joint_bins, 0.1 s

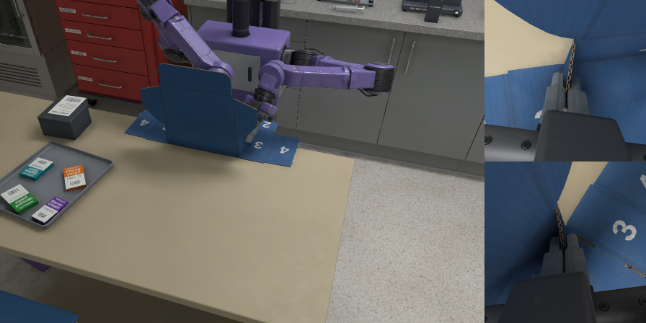R joints 146 1 53 102 -34 -102 155, 469 -68 908, 37 -54 -76, -77 -64 8, 6. L joints 118 67 81 138 -77 -82 82, 453 152 905, 59 -22 -78, -31 -95 4, 7. Torso joints 561. Base. Camera 1483 463 1716, -73 -23 -64, -30 95 0

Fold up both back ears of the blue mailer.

127 147 134 146 106 139 110 1 138 106 119 121 138 110 171 1 128 128 128 128
